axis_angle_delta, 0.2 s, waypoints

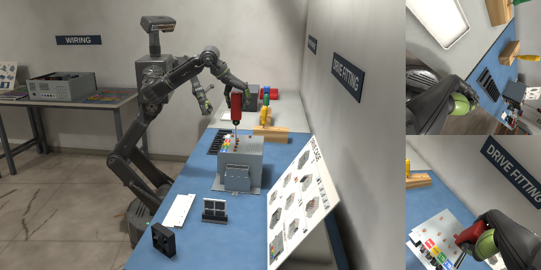R 446 -598 336, 0 2 -100, 100 9 0, 34, tips 22 21 125, 18 71 125, 3 69 124, -13 63 122, -28 65 109. L 307 95 111, -1 -100 4, -53 4 84, 0, tips 15 -44 124, 21 -54 126, 4 -51 125, -13 -51 121, -28 -53 109. Base. Camera 372 -1775 676, -5 93 -37, 100 4 -3

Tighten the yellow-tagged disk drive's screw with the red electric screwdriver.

right position: 0.0 0.0 0.0; rotation: -0.51 0.74 0.44 0.1; gripper: 2.0; thumb: -0.6 4.0 -1.6; index: 0.1 -2.6 -0.8; middle: 0.1 -1.6 -0.7; ring: 0.1 -0.3 -0.1; little: 0.0 0.0 0.0
left position: 0.0 0.0 0.0; rotation: 0.82 0.52 -0.22 0.6; thumb: -0.1 -0.3 -0.1; index: 0.0 0.3 -0.1; middle: 0.0 0.1 0.0; ring: 0.0 0.0 0.0; little: 0.0 0.0 0.0
base: 0.0 0.0 0.0
